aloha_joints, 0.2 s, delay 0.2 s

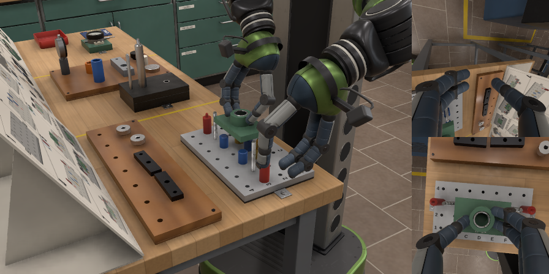R joints -52 3 92 8 -52 141, 409 152 101, 31 -5 -95, -15 -99 0, 31, tips 0 -23 145, 12 25 146, -12 24 146. L joints 30 -3 95 62 -56 113, 544 327 129, 41 -24 -88, 84 -27 46, 34, tips 0 26 146, 12 -25 146, -12 -25 147. Torso joints 816. Base. Camera 1001 628 468, -63 -61 -48, -68 73 -3
[0.518, -0.059, 1.660, 1.081, -0.984, 1.977, 0.27, 0.000, 0.026, 0.146, 0.012, -0.025, 0.146, -0.012, -0.025, 0.147, -0.900, 0.047, 1.600, 0.141, -0.904, 2.462, 0.24, 0.000, -0.023, 0.145, 0.012, 0.025, 0.146, -0.012, 0.024, 0.146, 0.816, 0.000, 0.000, 0.000]

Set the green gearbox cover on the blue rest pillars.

[0.518, -0.059, 1.661, 1.081, -0.984, 1.977, 0.27, 0.000, 0.026, 0.146, 0.012, -0.026, 0.147, -0.012, -0.025, 0.147, -0.892, 0.059, 1.536, 0.171, -0.869, 2.433, 0.13, 0.000, -0.007, 0.140, 0.012, 0.012, 0.142, -0.012, 0.011, 0.142, 0.816, 0.000, 0.000, 0.000]
